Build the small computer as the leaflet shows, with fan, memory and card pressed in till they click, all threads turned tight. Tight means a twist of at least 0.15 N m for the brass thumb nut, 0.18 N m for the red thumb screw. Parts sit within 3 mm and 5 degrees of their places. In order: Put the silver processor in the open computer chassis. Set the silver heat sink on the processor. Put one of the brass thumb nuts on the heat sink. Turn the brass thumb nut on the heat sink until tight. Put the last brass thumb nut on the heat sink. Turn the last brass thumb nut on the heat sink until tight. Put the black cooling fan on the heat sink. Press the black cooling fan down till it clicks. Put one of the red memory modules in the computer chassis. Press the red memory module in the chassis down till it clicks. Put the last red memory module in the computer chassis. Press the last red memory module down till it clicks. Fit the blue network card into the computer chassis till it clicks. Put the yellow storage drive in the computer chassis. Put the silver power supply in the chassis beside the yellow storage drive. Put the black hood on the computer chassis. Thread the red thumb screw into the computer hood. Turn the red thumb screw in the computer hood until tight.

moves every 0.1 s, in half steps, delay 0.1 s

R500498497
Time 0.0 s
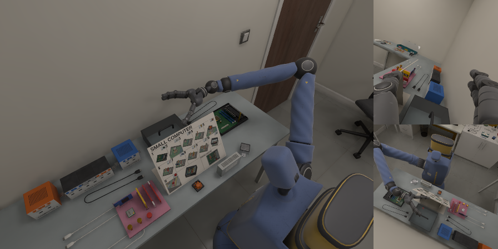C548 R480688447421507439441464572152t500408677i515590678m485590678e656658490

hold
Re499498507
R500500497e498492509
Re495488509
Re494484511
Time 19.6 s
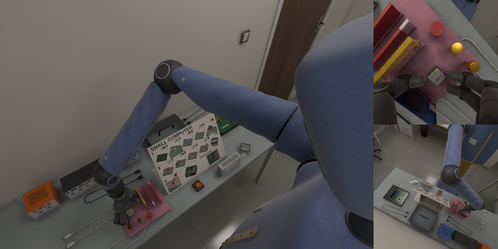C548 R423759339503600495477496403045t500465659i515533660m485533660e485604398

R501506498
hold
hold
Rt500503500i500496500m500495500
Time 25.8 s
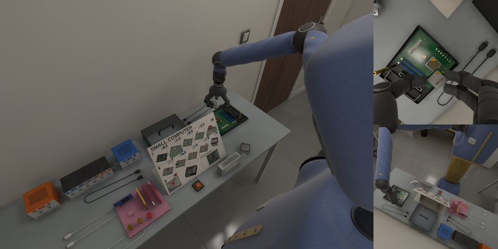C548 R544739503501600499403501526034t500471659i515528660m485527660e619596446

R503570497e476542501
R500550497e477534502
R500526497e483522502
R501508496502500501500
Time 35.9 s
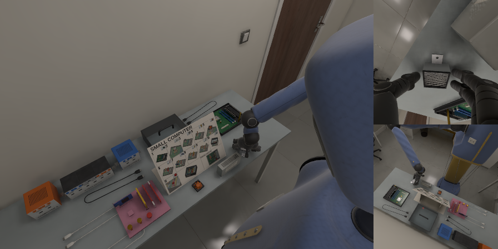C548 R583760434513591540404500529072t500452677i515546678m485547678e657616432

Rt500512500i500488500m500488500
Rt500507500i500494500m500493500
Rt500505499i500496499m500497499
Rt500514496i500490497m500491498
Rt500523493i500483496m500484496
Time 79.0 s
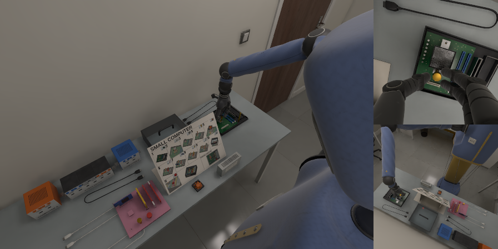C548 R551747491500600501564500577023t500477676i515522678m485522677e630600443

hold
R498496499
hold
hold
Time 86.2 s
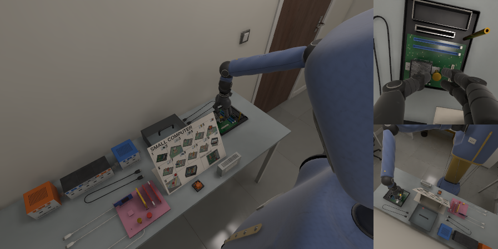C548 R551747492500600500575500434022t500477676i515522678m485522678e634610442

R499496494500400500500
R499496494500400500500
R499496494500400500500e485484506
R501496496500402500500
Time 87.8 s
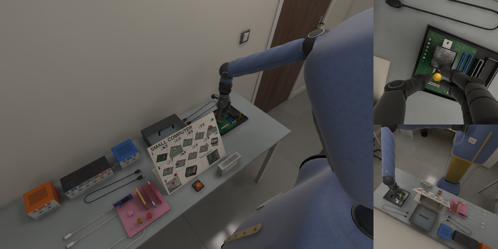C548 R551747490500600500562500579016t500480676i515518678m485519678e630601443

R498496499501562498500i500495500m500496500
R498496499501584498500t500503501m500496501
R498496499500594500500t500499500i500499500m500499500
R501496498502596501500t500502499i500498499m500499499
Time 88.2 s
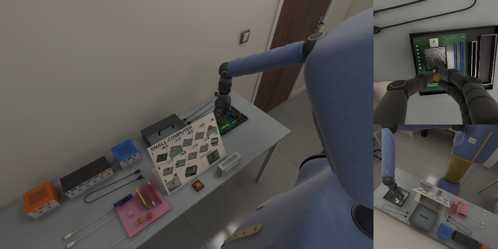C548 R551747491500600500593500538010t500483677i515515678m485516679e631604443

R501498498502596501500t500505498i500496498m500496498e500516500
R500498497500598500500t500508497i500495498m500495498
R500496497500598500500
R501496498500596500500i500495498m500495498
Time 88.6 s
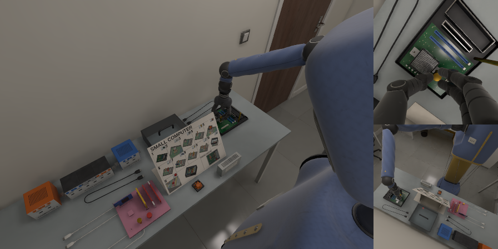C548 R551747491500600500594500466008t500484676i515514678m485515677e633607442

R501496498500598500500
R501496496501598498500m500496499
R501496496501598498500e498520499
R501496496500596500500
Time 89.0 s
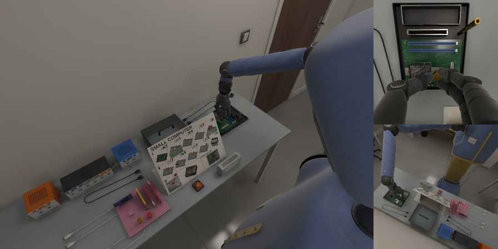C548 R551747492500600500554500416008t500483676i515514678m485514677e635612441

R503496497500596500500
R503496497500596500500e498514499
R501496496500598500500
R501496496500598500500
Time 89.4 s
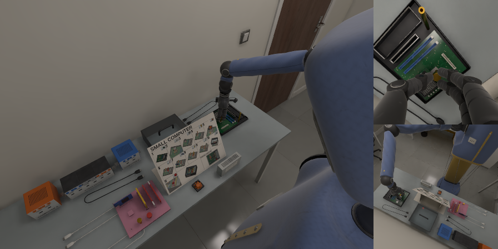C548 R552747492500600500484500401008t500483676i515513677m485514677e636615440

R502496494500598500500
R502496494501596498500
R499498494501596498500e496514499
R499496494500596500500
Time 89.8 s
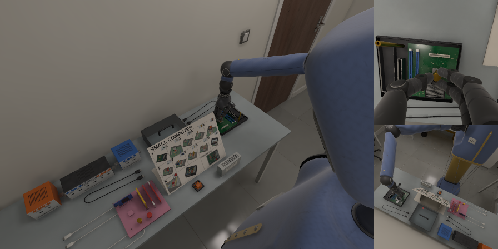C548 R552747491500600500416500446008t500483676i515513677m485514677e638618439

R499496494502598501500
R501498493502598501500
R499498494500598500500e500512497
R499498494500596500500
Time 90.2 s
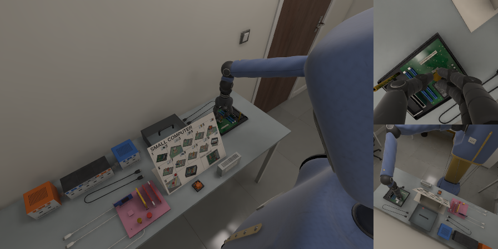C548 R552747491500600500401500517007t500484676i515513677m485514678e639621438

R497496495500596500500
R497496495500596500500
R498498496500598500500
R498498496500598500500e496514499
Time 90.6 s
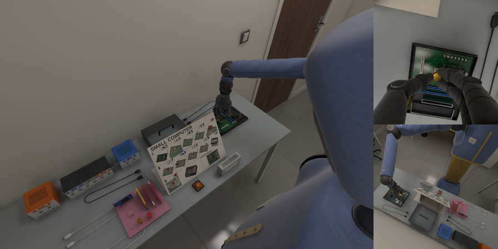C548 R552747491500600500438500578007t500484676i515513677m485515678e639624438

R498496496500598500500
R498496496501596498500
R498498496501590498500t500505498i500497499
R498498496500568500500t500503499i500499500m500497499
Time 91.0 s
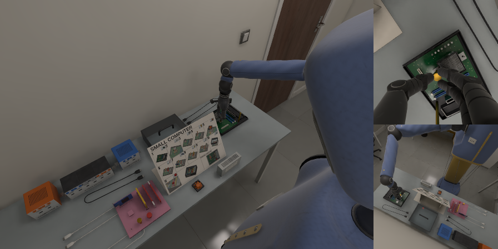C548 R551747490500600500506500600007t500485676i515513677m485515678e640627437

R500498497502542501500e497504500
R500498497500518500500
R500498497500504500500
hold
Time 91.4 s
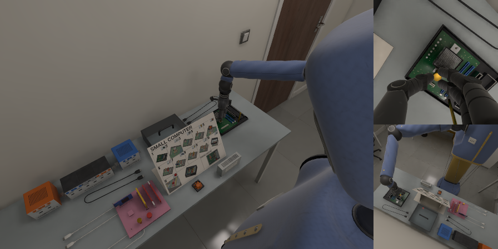C548 R551747490500600499533501594007t500485676i515514678m485515678e639628437

hold
R501496496500496500500t500502499m500498499
R501494496500488500500t500501500i500499500m500499500
R503494497500470500500t500499500i500501500m500501500
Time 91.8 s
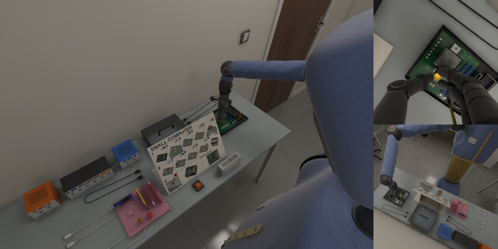C548 R551747490500600500532500595008t500484676i515514678m485515678e640627437

R503494497500450500500t500497500i500502500m500503500
R501496496500430500500t500496500i500504500m500504500
R501496498500414500500t500495500i500506499m500506500
R501496498500406500500t500496500i500506499e493486505
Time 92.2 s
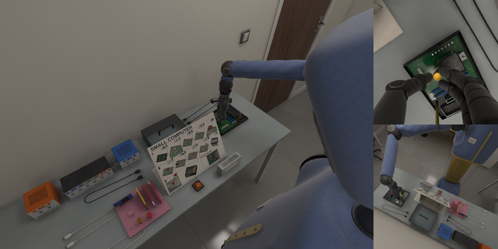C548 R552747490500600500488500599014t500481676i515518678m485518678e640627437

R501496498500406500500t500497500i500504500
R501496498500406500500
R501496498500406500500t500498501
R500496500500406500500e489486507
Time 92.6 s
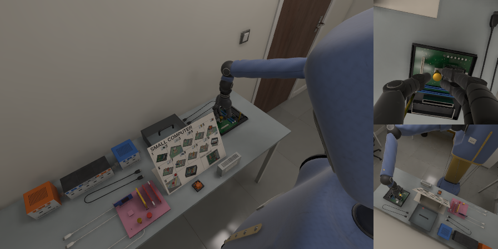C548 R552747490500600500426500567022t500478676i515522678m485522678e640624438

R500496500500404500500
R500494500500404500500
R501496498500406500500
R500496500500406500500
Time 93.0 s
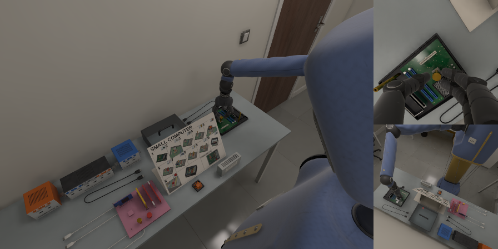C548 R552747491500600500400500501023t500476677i515522678m485522678e639620439

R500496500500406500500e487490507
R498496499500406500500
R497496497500406500500
R498496499500406500500
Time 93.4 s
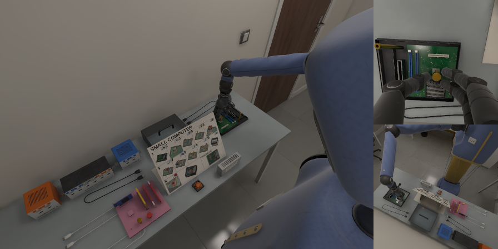C548 R552747491500600500419500442023t500476677i515522678m485522678e638618439

R498496499500406500500e488488506
R498496499500404500500
R497496497500404500500
R498498496500406500500
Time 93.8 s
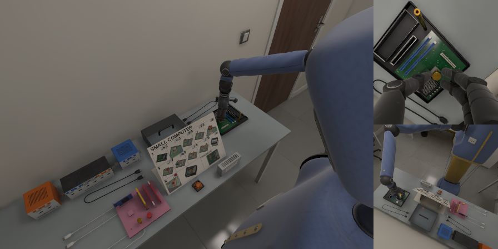C548 R552747492500600500478500402023t500476677i515522678m485522678e636615440

R497496497500406500500e488486506
R497496497500402500500
R497494497500400500500
R499496494500400500500e488484506
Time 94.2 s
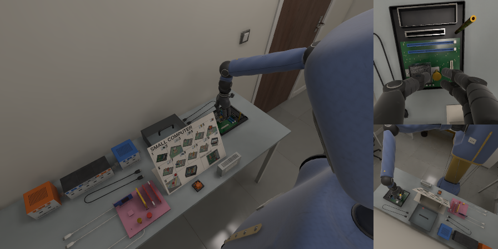C548 R551747492500600500557500418023t500476677i515522678m485522678e635612441

R497496495500402500500
R497496495500402500500
R499496494500400500500
R502496494500400500500
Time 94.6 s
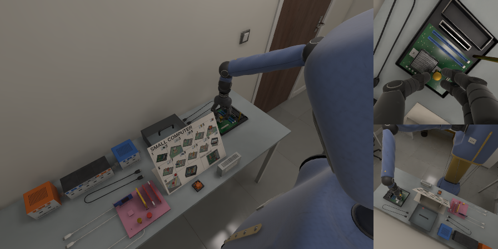C548 R551747491500600500598500479023t500476677i515522678m485522678e633608442

R499496494499400502500e485480506
R499496494499402502500
R500494497500402500500
R504498495500420500500
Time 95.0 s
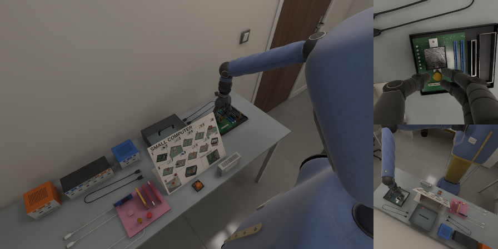C548 R551747491500600500586500552023t500476677i515522678m485522678e631603443

R500500497500446500500
R501502496500472500500
R500498497500490500500
hold
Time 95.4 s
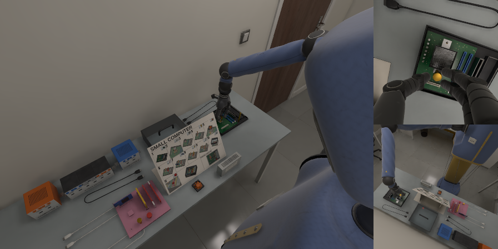C548 R551748490500600499562500578023t500476677i515522678m485522678e630602443

hold
R500496497503504500500t500505500i500495500m500495500
R498494499503510500500
R498494499500522500500t500506500
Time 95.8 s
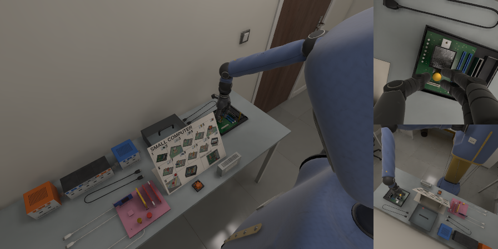C548 R551747491500600500563500577019t500479677i515520678m485520678e631602443

R500496497500536500500t500506500i500495500m500495500
R500498497500562500500i500495500m500495500
R498498499502586501500t500501500
R500498500502596501500t500503498i500499499m500499499e500520500
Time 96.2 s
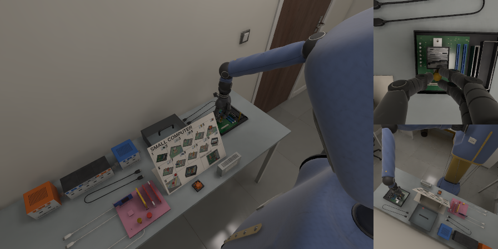C548 R551747491500600500587500549010t500484677i515516678m485516678e631604443

R500498500500598500500t500506497i500498498m500497498
R500496500500598500500t500509496i500496498m500496498
R501496498502600501500
R501496498503600500500m500495498
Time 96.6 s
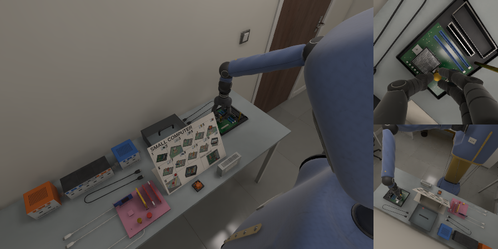C548 R551747491500600500597500477008t500484676i515515677m485515678e633608442

R501498498500598500500t500505499i500498500m500497499e494518501
R503498497500598500500t500503499m500498499
R503498497500598500500i500499500
R503498497500598500500
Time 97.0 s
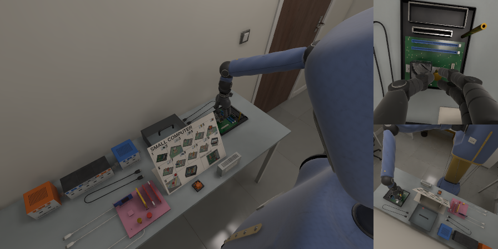C548 R551747492500600500562500422007t500485676i515514678m485514677e635611441

R503498497500598500500e498518499
R503498497500600500500
R502498494502598501500
R502498494502598501500
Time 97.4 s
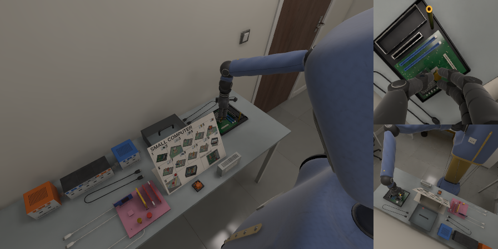C548 R552747492500600500483500401006t500485676i515514677m485514677e636615440

R502498494500596500500e494514501
R501498496500596500500t500505498
R499498494500594500500
R501498493500594500500
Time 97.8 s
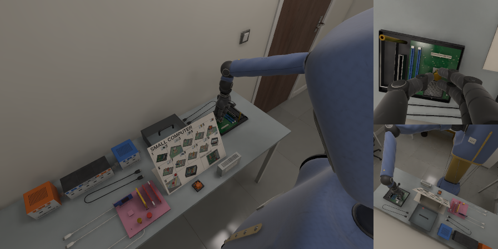C548 R552747492500600501422501438006t500485676i515514677m485513677e638617440

R499498494500594500500t500504499i500499499
R499498494502594501500e498514499
R498498493502594501500t500504499
R497498495502594501500
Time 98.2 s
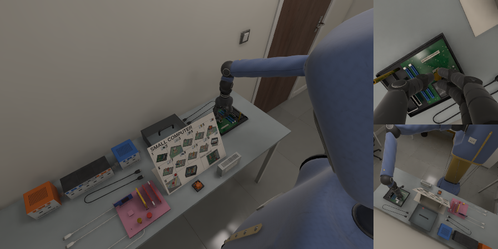C548 R553747491500600501400500496006t500485676i515514677m485514677e639620439

R497500495500592500500
R497498495500594500500e497514497
R495498496502594501500
R495498496502594501500
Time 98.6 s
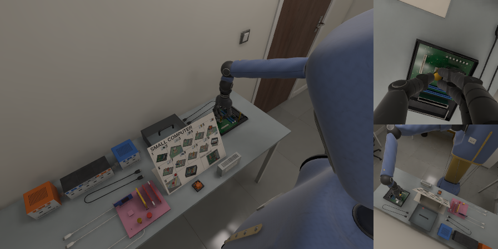C548 R552747491501600500422500562006t500486676i515514677m485514677e639623438

R495498496502594501500e496514499
R497498497502594501500
R496498499502592501500
R497500497502572501500
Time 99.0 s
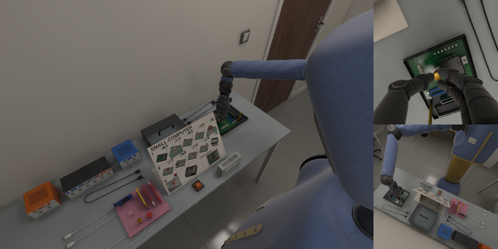C548 R552747490500600501481500598005t500486676i515514677m485514677e640626437

R498498499500548500500
R498498499500524500500
R498500499500508500500
hold
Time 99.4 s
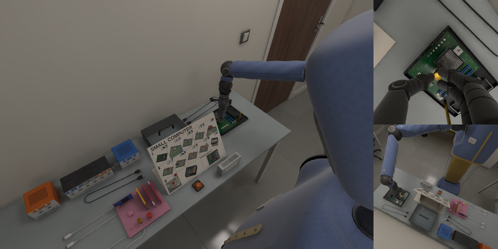C548 R551747490500600500522500598005t500486676i515513677m485514677e640628437

hold
R500498497502496501500t500502499m500499500
R501496498502492501500t500498500i500503501m500503501
R501496498500482500500t500493500i500507501m500507501
R501496498500466500500t500491501i500508502m500508501e489492507
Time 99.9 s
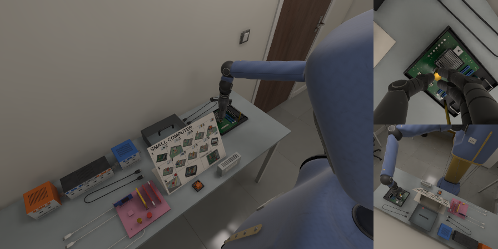C548 R551747490500600501520500598006t500485676i515514677m485514677e640628437

R500496497501444498500t500492501i500507501
R500494497501426498500
R501494498500414500500t500499500
R501496498498406499500
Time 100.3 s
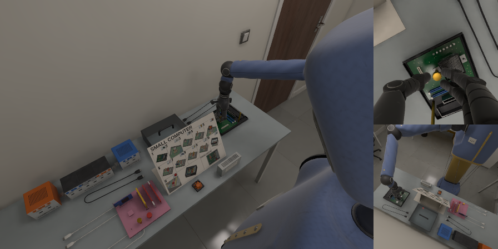C548 R552747490500600501480499598022t500477677i515522678m485521678e640626437

R501498498498404499500e491488505
R501496498500406500500
R503494500500406500500
R501496498500404500500
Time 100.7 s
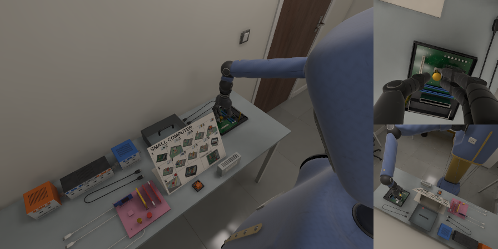C548 R552747491500600501421500561023t500477677i515522678m485522678e640623438

R498496499500406500500e489488507
R500498500498406499500
R497496500498406499500
R498496499501404498500
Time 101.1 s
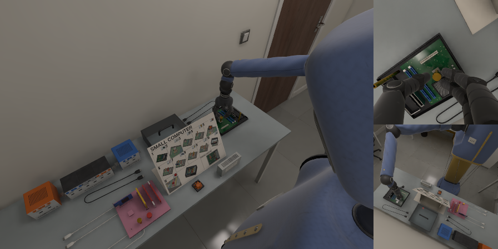C548 R552747491500600500400500503023t500477677i515522678m485522678e639620439

R500496500501404498500
R500494500500406500500e491486505
R498496499500406500500
R497496497500406500500
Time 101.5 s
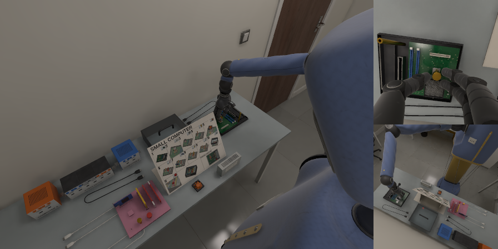C548 R552747492500600500430500429023t500477677i515522678m485522678e638617440

R497498497498404499500
R498496499500404500500e487488507
R498494499500404500500
R498494496501406498500
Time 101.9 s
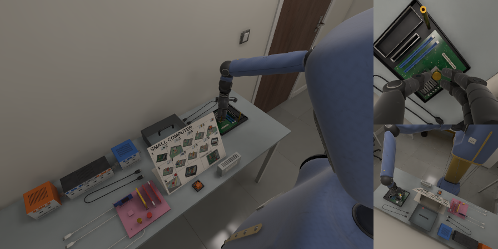C548 R551747492500600500495500400023t500477677i515522678m485522678e636614440

R497496495500406500500
R498498496500404500500e488486506
R498496496500408500500
R498500496500430500500
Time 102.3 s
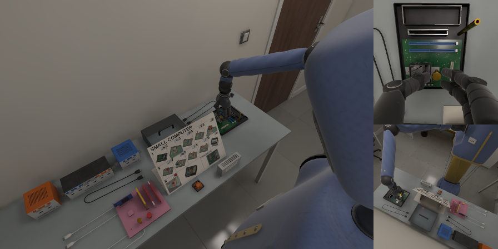C548 R551747492500600500562500422023t500477677i515522678m485522678e635611441

R498504496500456500500
R501504496501478498500
hold
R500496497500500500500
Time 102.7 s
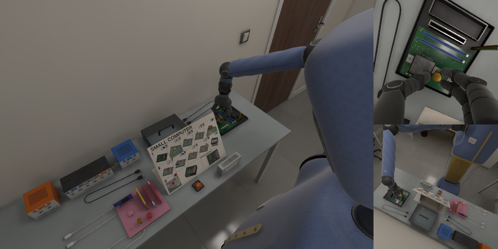C548 R551748492500600501587500450023t500477677i515522678m485522678e634610442

hold
hold
hold
R498498496t500505500i500495500m500495500
R497498497
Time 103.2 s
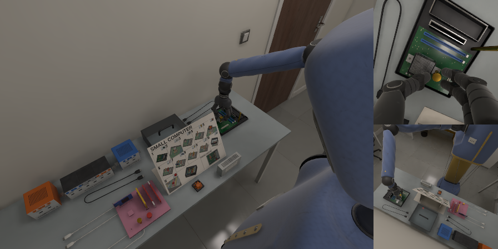C548 R551748492500600501587500450023t500477677i515522678m485522678e634610442

Rt500505500i500495500m500495500
Rt500505500i500495500m500495500
Rt500505500i500495500m500495500
Rt500506498i500495498m500495498
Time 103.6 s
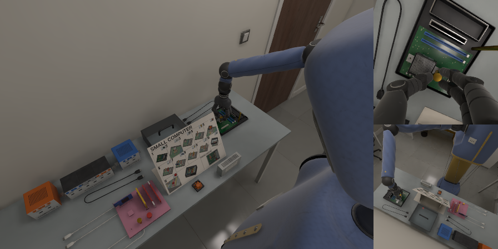C548 R551748492500600500587500450012t500483677i515517679m485516678e633610442

Rt500515493i500488495m500488495
Rt500522489i500483492m500483492
Rt500519490i500485493m500485493
Rt500521490i500483493m500484493
R501496496498502499500t500522489i500482492m500483493
